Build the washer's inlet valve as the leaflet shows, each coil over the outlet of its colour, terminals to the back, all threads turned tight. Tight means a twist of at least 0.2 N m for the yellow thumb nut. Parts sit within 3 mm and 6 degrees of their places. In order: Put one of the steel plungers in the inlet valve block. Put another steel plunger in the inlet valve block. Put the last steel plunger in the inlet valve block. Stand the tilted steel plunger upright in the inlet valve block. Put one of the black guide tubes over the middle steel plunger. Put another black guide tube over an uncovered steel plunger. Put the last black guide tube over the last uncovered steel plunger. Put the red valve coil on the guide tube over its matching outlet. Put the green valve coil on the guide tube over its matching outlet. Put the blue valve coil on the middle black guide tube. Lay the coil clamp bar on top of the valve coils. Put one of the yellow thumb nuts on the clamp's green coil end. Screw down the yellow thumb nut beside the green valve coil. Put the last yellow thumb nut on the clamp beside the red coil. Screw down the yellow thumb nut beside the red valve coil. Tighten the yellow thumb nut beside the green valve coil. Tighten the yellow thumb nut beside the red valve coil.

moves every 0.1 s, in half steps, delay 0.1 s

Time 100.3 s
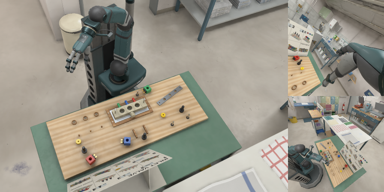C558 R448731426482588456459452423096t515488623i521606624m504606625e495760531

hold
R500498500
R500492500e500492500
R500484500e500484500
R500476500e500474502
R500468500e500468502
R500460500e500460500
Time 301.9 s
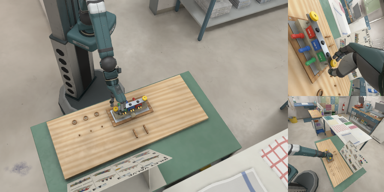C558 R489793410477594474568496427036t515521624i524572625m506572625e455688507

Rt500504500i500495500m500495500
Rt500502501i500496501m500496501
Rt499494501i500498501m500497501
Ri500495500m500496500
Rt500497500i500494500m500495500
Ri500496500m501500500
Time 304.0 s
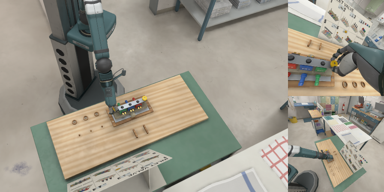C558 R489793410527596495495496400012t507533622i527559625m502561624e453688506

hold
R498502498501506496500t518534484i494481491
R498502500
Rt518533485
Rt508516495i495489496m502493497
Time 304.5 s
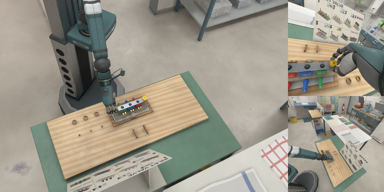C558 R488793410533594493487497401011t508534622i528561625m502558623e453688507

Rt498499500i498499500m500502501
Rt498497500i499501500m499505501
Rt498495500i499503500m499506501
Rt502489501i500511499m500513501
Rt506489502i498512499m503513501
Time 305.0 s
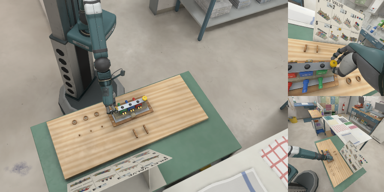C558 R488793410533594493487497401024t506527622i527566626m502567624e453688507

Rt507493502i498508500m503506501
Rt506498501i498502500m503500500
R502498498499486513500i499499500
R505498497499462533500m501499500
R510498498498446546500
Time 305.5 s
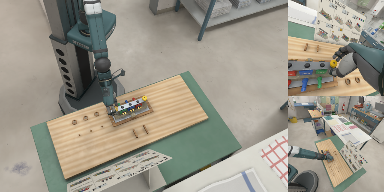C558 R488793410524597496499496400037t514521624i524573625m506573625e453688506

R510498500496440548500t501500500
R509498502490440545500
R507500505485440542500
R507500505478440542500
R506502507474442541500m501499500
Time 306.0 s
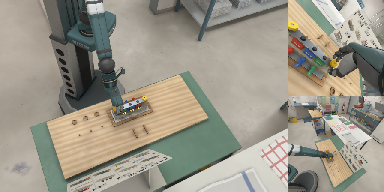C558 R489793410487598487552496415037t515521624i524573625m506573625e455689506

R505502505478456529500t500504500i499496500m501495500
hold
Rt500504500i500496500m500495500
R500500500500500500500t500504500i500496500m500495500
R500500502i500496500m500495500
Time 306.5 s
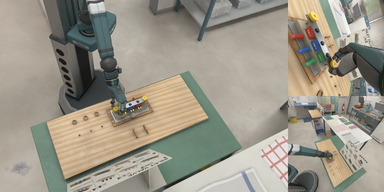C558 R489793410477594474568496427027t515525624i524568625m507566625e456688507

Rt500503500i500496500m500495500
Rt500504500i500496500m499500500
Ri500496500
Rt500499500i500495500
Rt501508498i499496499m500494498
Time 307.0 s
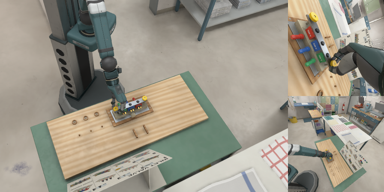C558 R489793410478594474568496427022t515527624i524564626m506565626e456688507

Rt502524492i498489496m500487495
Rt504538483i497482492m499481491
R498500498507512492500t505539481i497481492m499481491
R497500495516530480500t504539481i497480492m499480490
R494498493522542471500
R494498493520546469500
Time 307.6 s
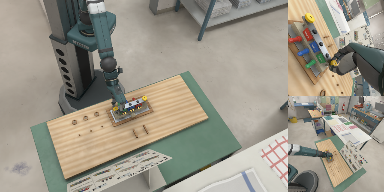C558 R489793410484597484557496418016t515531624i523563625m504562625e455689506

R493498495517548467500m501481491
R491498496513550464500
R491500496510550463500
R491500498506550464500t513538482
R489500498504548462500
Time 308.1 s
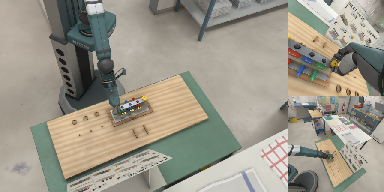C558 R489793410511599498516496401015t506532623i523559624m504563625e454689506

R488502501502548461500t517538481i498484493m501479490
R490504502499536469500
R494504501498518484500t520537481
R500502502i495482492m494479490
hold
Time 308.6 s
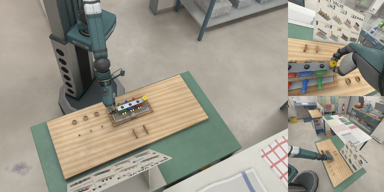C558 R488793410533594492487496401014t507533622i526561625m512563625e453688507

Rt518535483m493478489
Rt510518495i497491497m496489496
Rt499500500i500501500m500500501
Rt500498500i500502500m500502500
Rt500496500i500504500m501504500
Rt504488500i501511500m500510499
